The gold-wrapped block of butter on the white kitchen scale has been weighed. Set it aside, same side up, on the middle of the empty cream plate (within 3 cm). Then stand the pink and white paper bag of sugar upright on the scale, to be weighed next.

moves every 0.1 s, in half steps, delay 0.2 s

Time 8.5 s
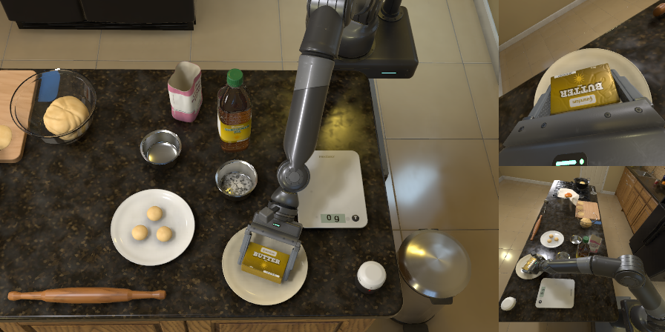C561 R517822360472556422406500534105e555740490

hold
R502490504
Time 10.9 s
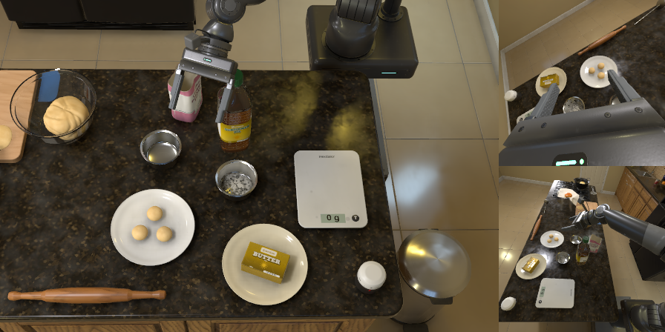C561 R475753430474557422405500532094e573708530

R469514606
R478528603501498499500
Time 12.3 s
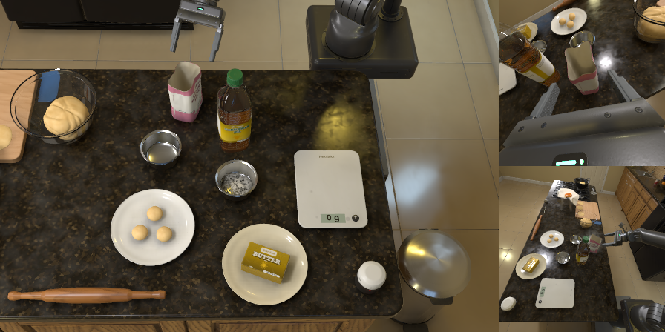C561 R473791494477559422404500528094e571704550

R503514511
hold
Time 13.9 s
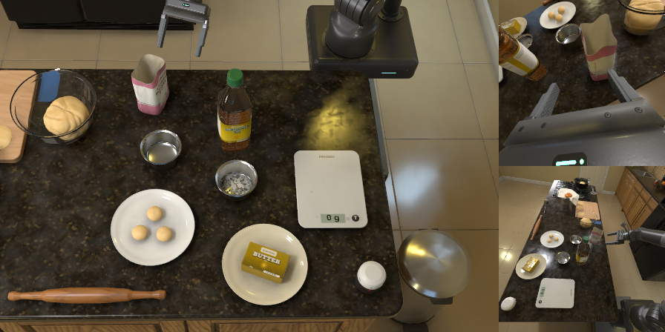C561 R457795501478559423404500528094e558709541

R451530470
R466536457
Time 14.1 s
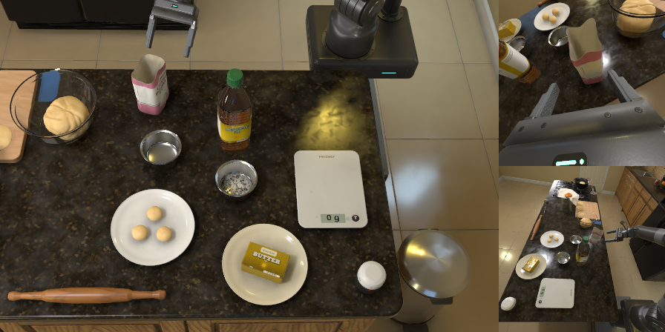C561 R451798499478560423404500527094e552712536

R480540448
R486540448
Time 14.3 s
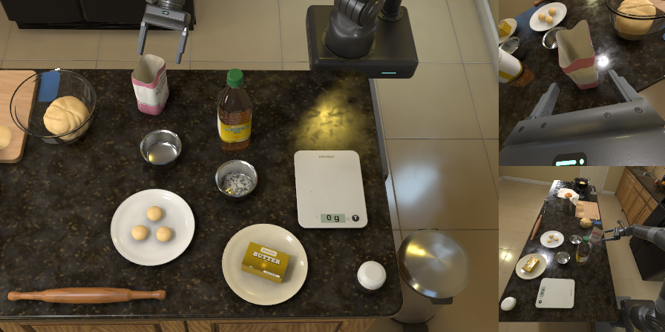C561 R448802493478560423404500527094e547716532

R487536452
R489528462
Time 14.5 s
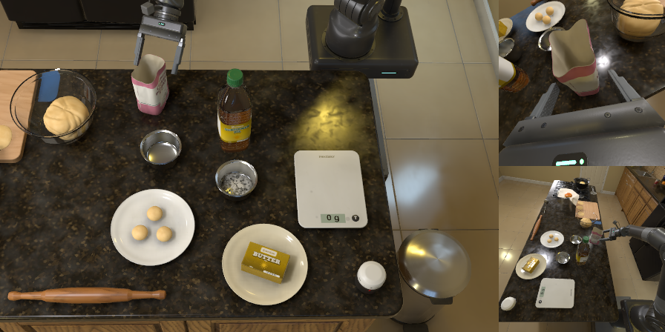C561 R446806488478560423404500527094e545718529

R492520473
R497512486
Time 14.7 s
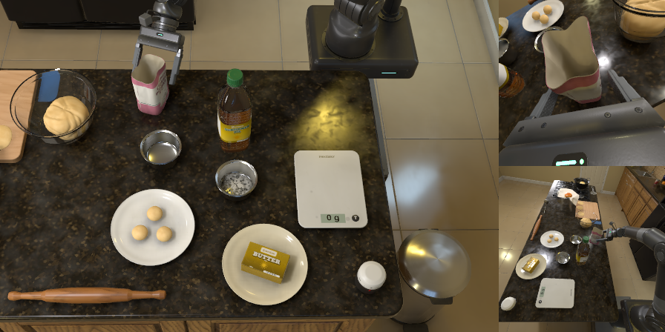C561 R445809484478560423404500527094e543720526

hold
hold
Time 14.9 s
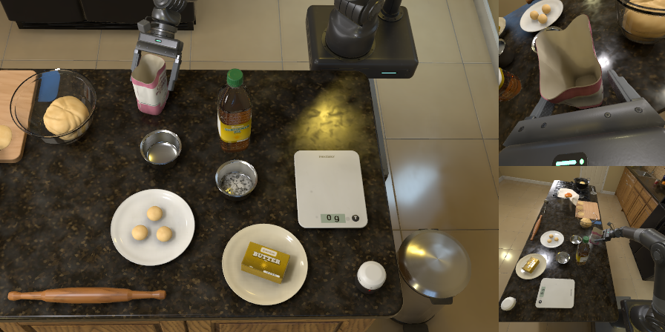C561 R445810483478559423404500527094e542721525

R500498500500498500464
hold
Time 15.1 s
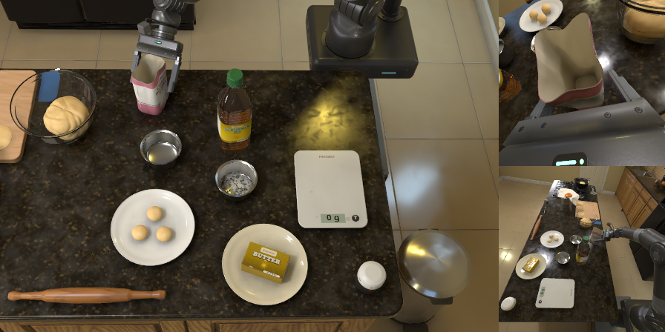C561 R445810483478559423404500527094e542721525

hold
hold
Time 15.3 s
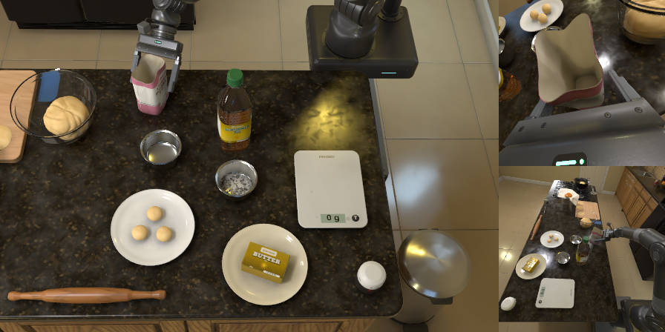C561 R445810483479560422404500526093e542721525

hold
hold
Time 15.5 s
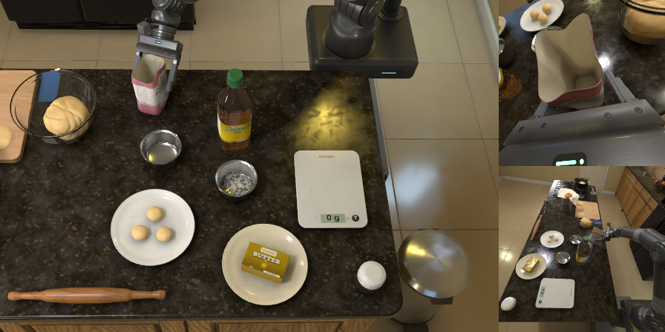C561 R445810483479559422404500526071e542721525

hold
hold
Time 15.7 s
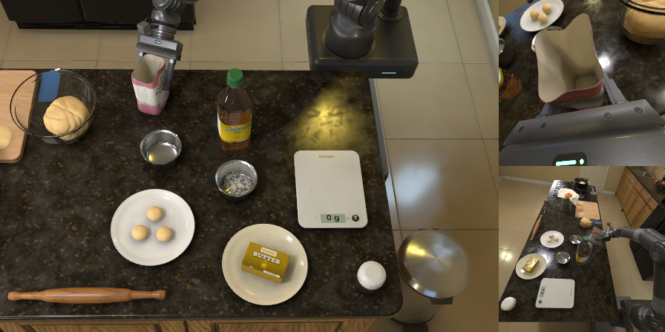C561 R445810483479559422404500526062e542721525

R500498500
R500486500
R500470500500500500495
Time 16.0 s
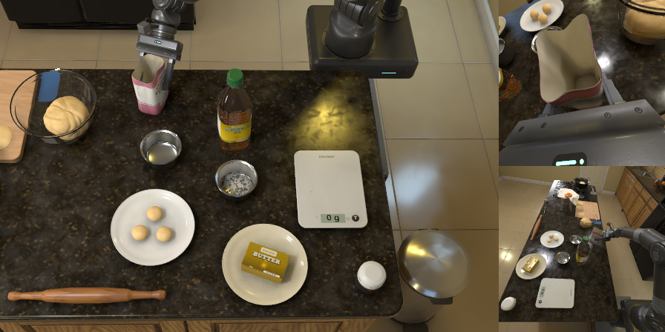C561 R445810483479559422404500526061e542721525

R500454500
R500448503
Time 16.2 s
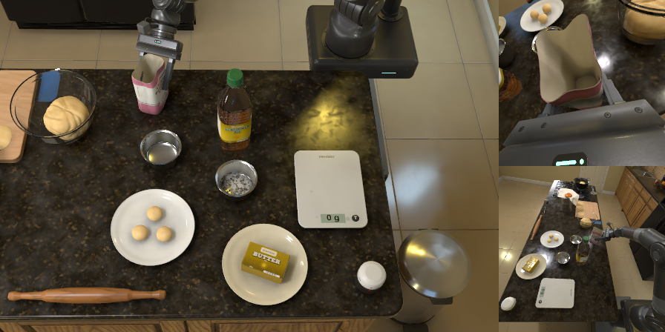C561 R445807483479560423404500526061e543720526

R499454501
R499466501
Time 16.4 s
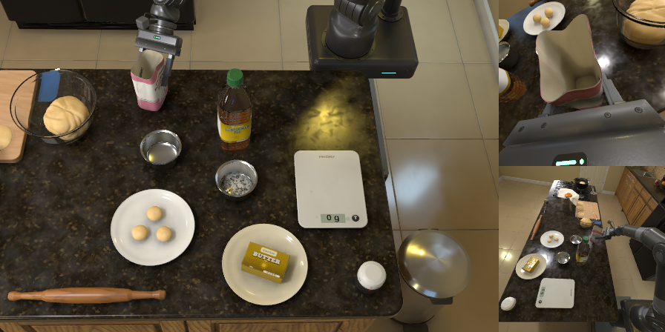C561 R445803483479560423404500526061e545719527

R500482500497500500500
hold
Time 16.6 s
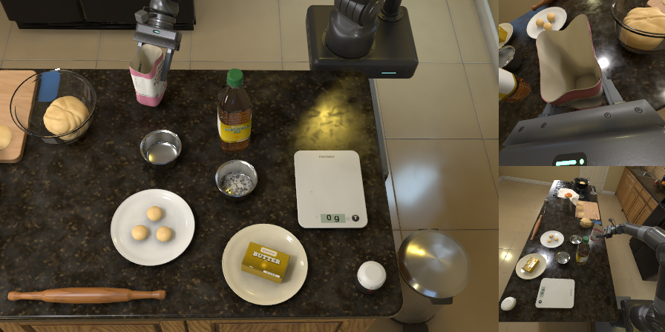C561 R445799483479560423404500526061e546718528

hold
hold
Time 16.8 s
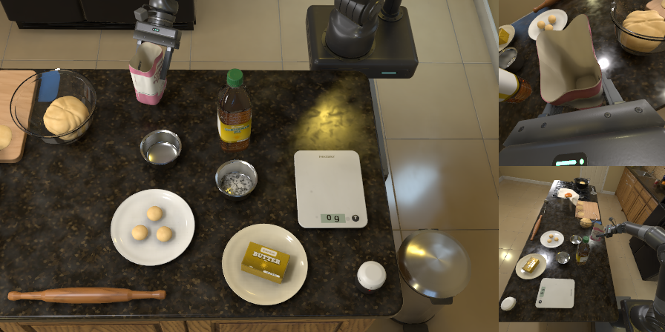C561 R445799483479559422404500526061e546718528

R523494502
R548492504
R577488506
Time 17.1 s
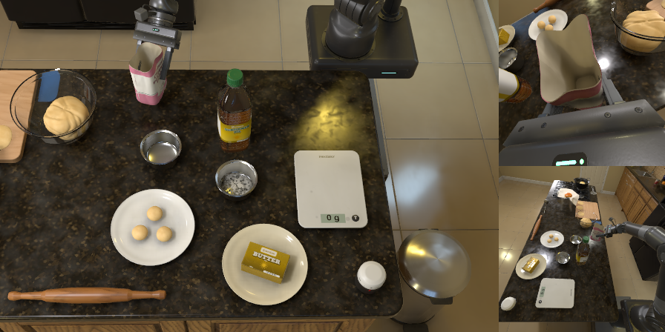C561 R446799483479560423404500526061e548717529

R594488505
R605486505499498501500
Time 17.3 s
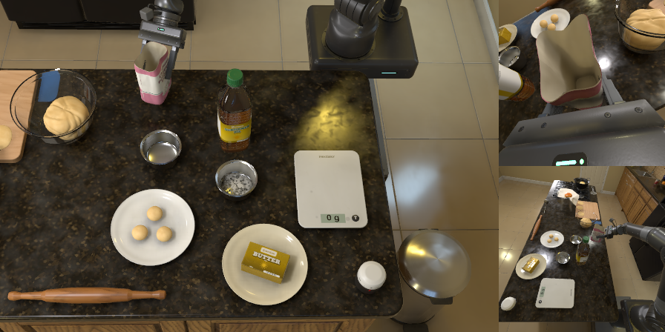C561 R452798483479559422404500527061e553713532

R609486504
R611486505
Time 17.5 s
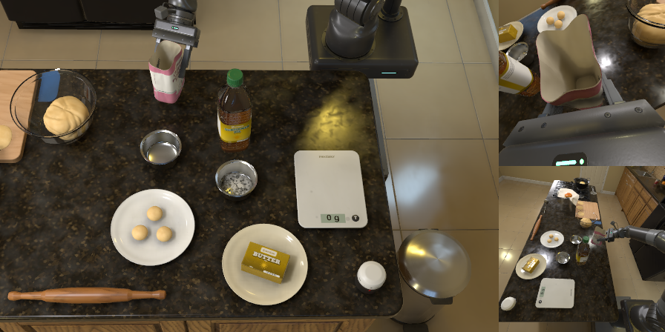C561 R465797484478559422404500526061e562708538

R610486502499498499500
R610484499
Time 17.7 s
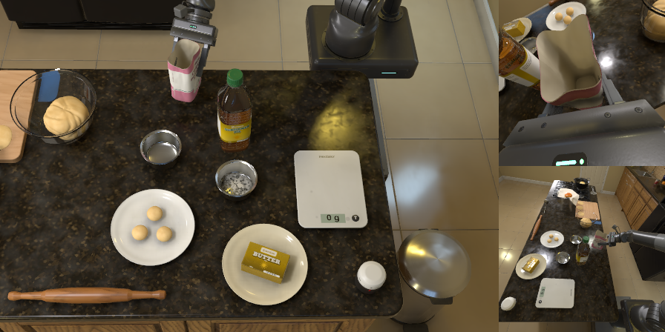C561 R477796485478559422404499526061e571704546

R610484496
R612484492500496500500
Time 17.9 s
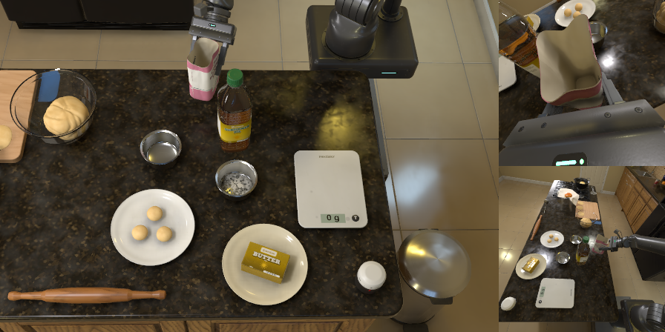C561 R486796485479559422403500526061e579702556

R610484485
R605484475497496500500
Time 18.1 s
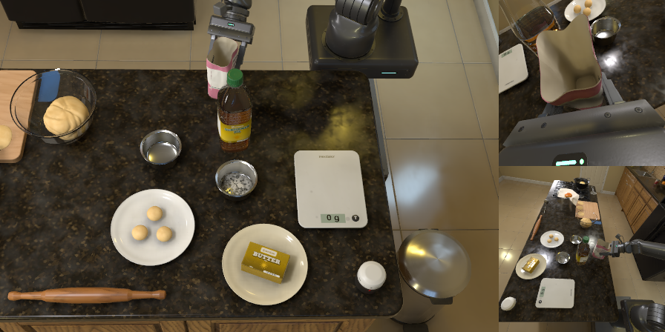C561 R501794484480560422403500525061e586701566

R602484464497496500500
R593484447500494500500
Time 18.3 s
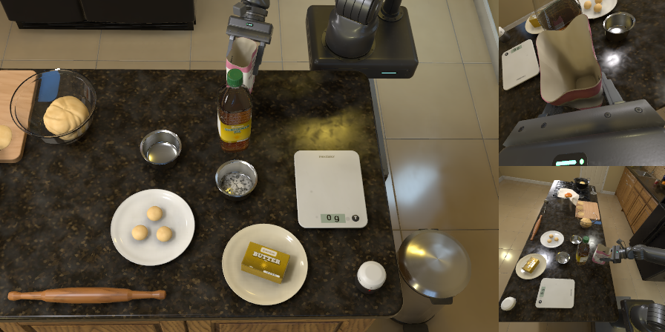C561 R513793482480559422403500524061e591701576

R584484431500492500500
R571486418497488500500
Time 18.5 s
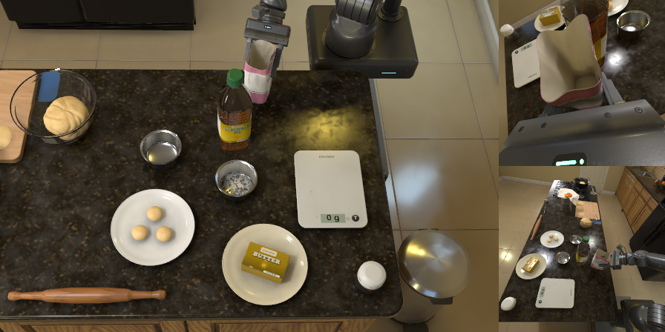C561 R521792478481559422403500523061e594702581

R562488410497486500500
R556492405500486500500
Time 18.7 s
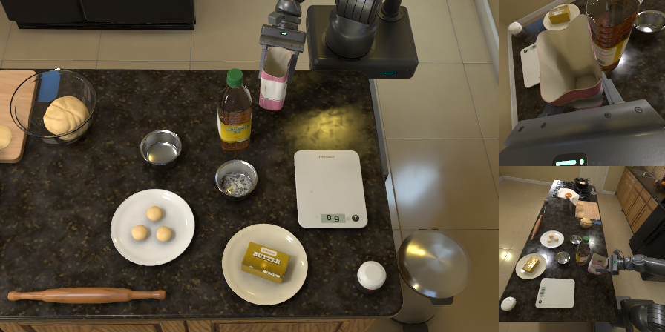C561 R531790467485559421402500518061e593702580

R558494403500486500500
R556496405497484500500
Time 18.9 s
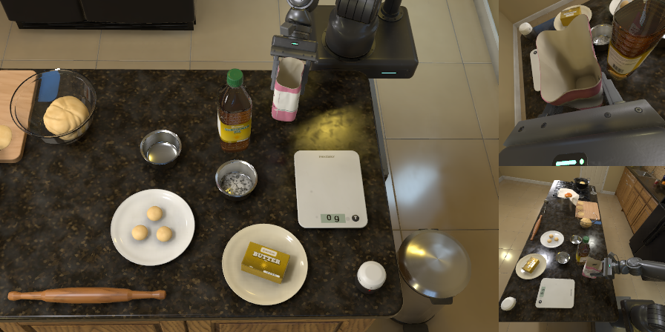C561 R536790460488559420401500515061e591701574

R556500405497482500500
R555506403497482500500
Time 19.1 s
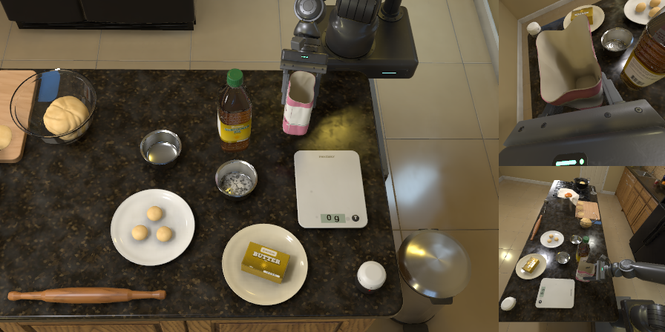C561 R544790447494560420400500508061e589701567

R554512405499482499500
R550526412500484500500
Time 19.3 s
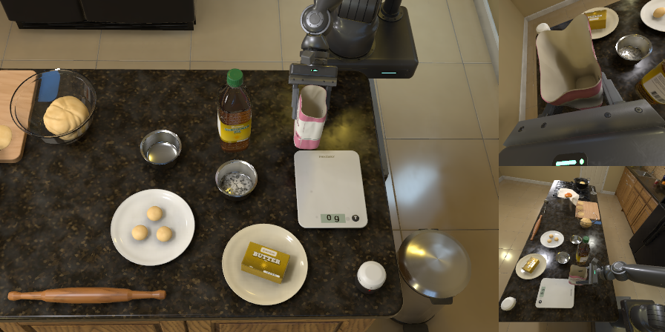C561 R550791436499559419400500501061e588701559

R543538422499486501500
R529546448497490500500
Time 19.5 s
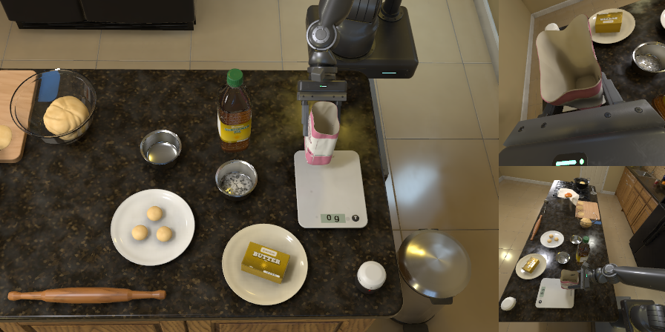C561 R556794427504560420400500495061e586702549

R513548474
R501540493
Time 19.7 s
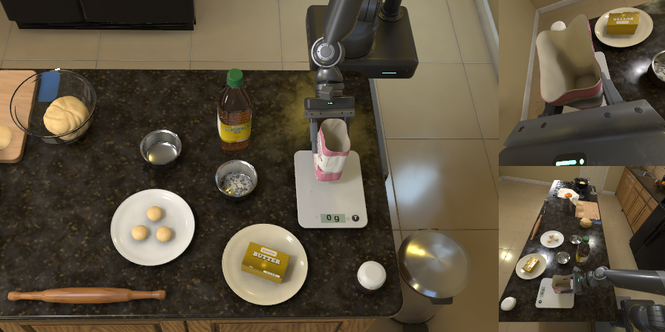C561 R559798421507559420400500491061e585703541

R497528500500498500500
R497510503
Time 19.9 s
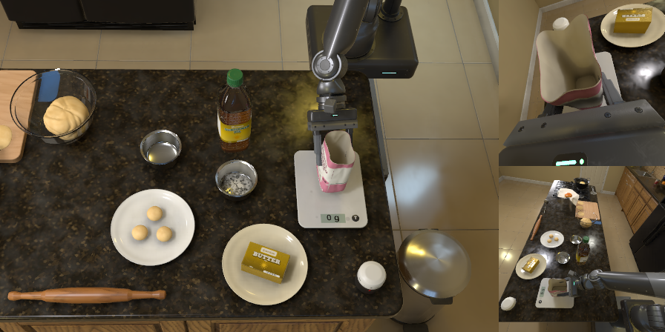C561 R561803419508559420400500490061e585704537

R499500501
hold
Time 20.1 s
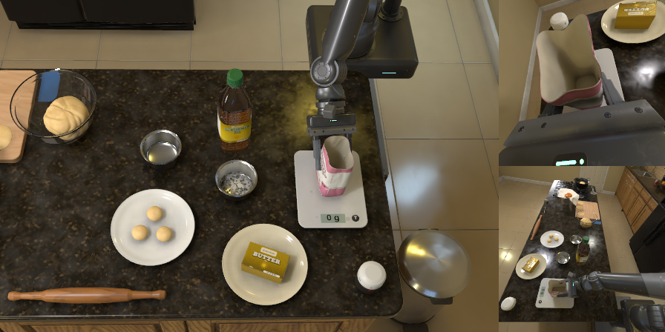C561 R560806419508559420401500490061e584705536

hold
R500496500
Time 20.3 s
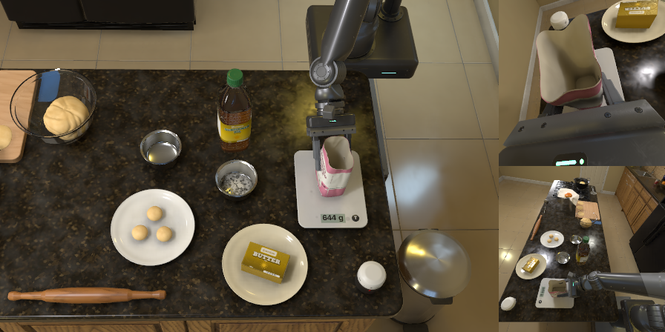C561 R560806419508559420401500489061e584705536

hold
hold
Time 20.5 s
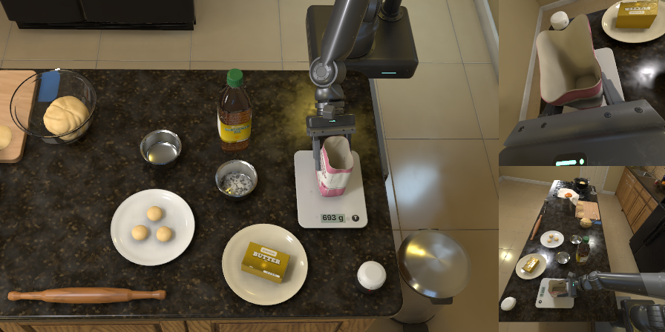C561 R560806419508559420401500489061e584705536

hold
R500500500500500500533
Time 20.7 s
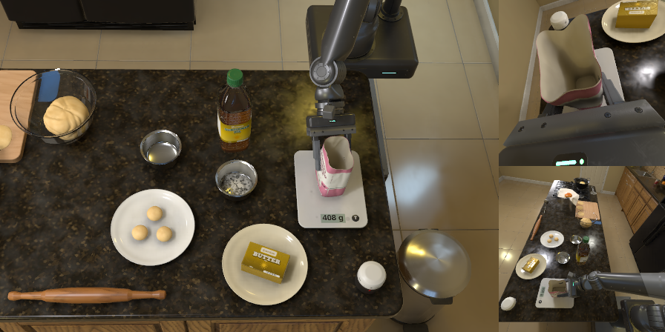C561 R560806419508559420401500490061e584705536

hold
hold
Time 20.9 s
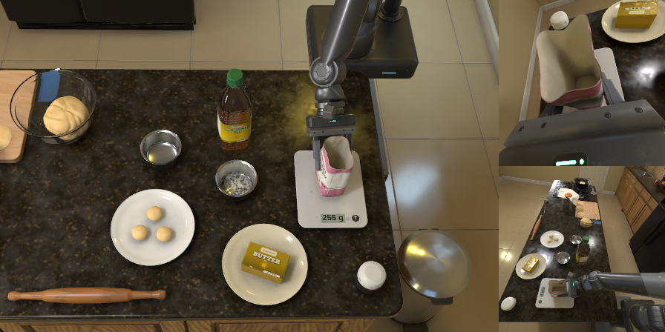C561 R560806419508559420401500490061e584705536

hold
hold
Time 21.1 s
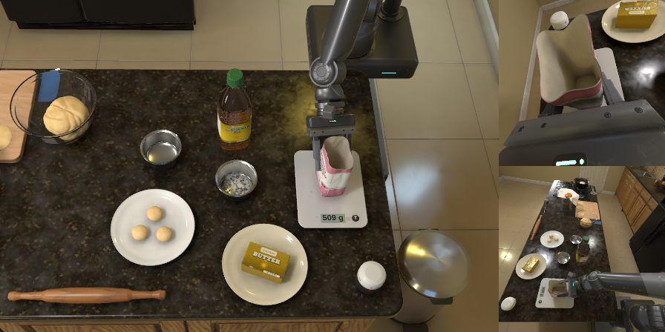C561 R560806419508559420401500490061e584705536

hold
hold
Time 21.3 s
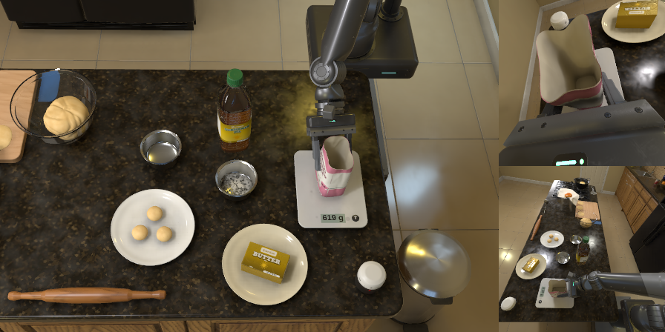C561 R560806419508559420401500489077e584705536

hold
hold
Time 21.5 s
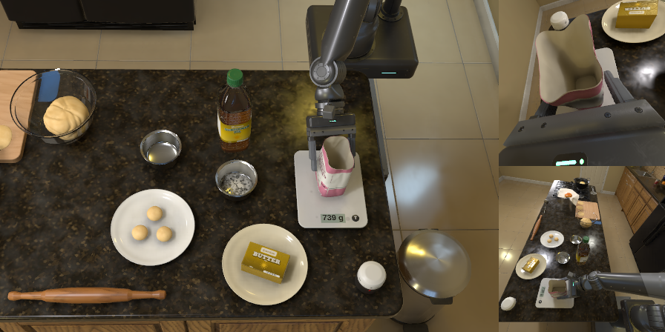C561 R560806419508559420401500489094e584705536

hold
R499496507500500500516
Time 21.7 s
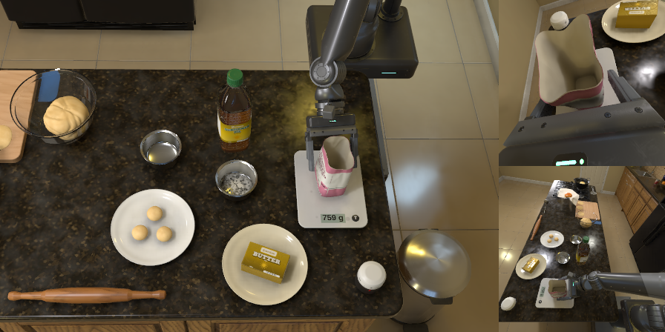C561 R560806419508559420401500489094e584705536

R498486523
R496472540
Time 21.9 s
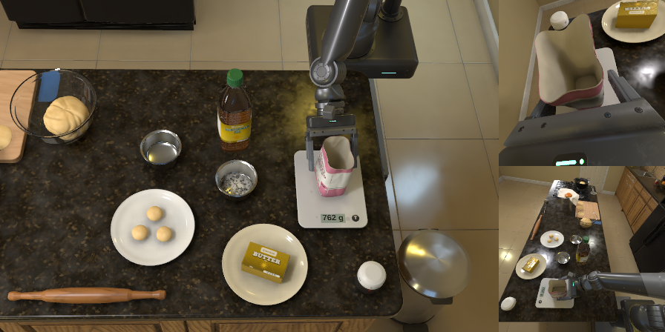C561 R560805420508559420401500489094e584705536

R493458557
R494450568
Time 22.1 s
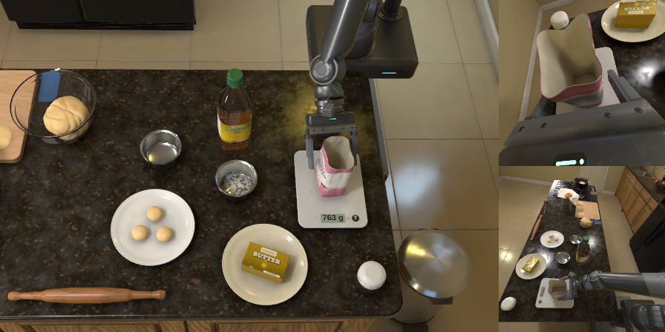C561 R560804422508559420401500490096e585703541

R494448571
R495452564
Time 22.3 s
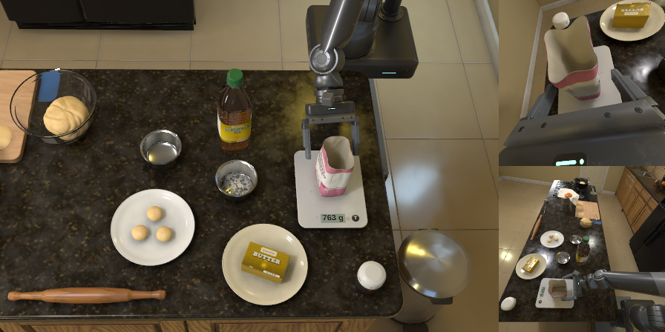C561 R559797431508559420401500490110e586702551

R495462550
R497476533
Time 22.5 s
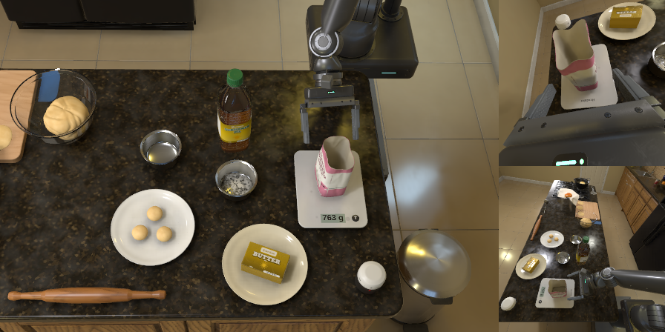C561 R558793437508559420401500490110e588701561

R498490514
hold
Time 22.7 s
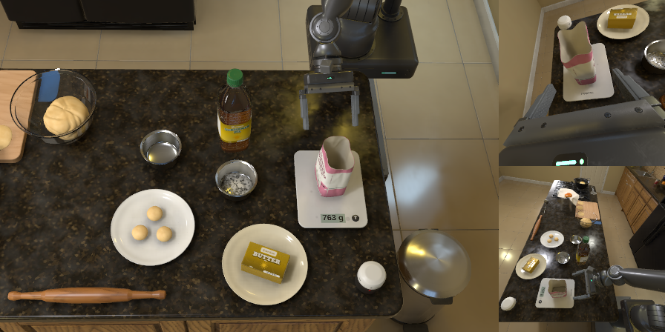C561 R558790442508559420401500490110e589701566

hold
hold
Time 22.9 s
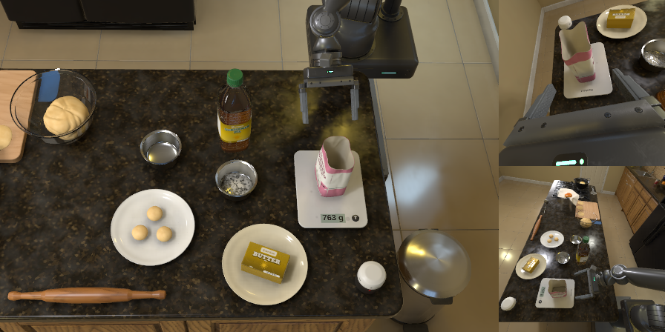C561 R558789443508559420401500490110e589701566

hold
hold
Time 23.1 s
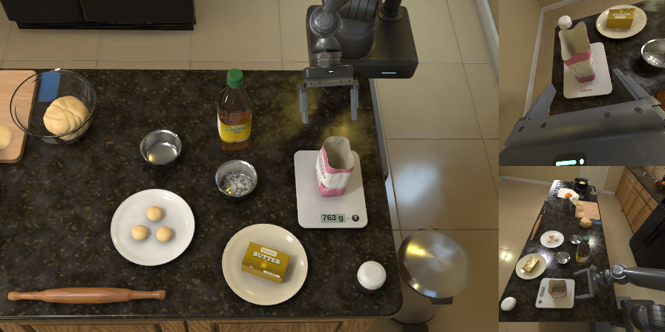C561 R558789443508559420401500490110e589701566

hold
hold
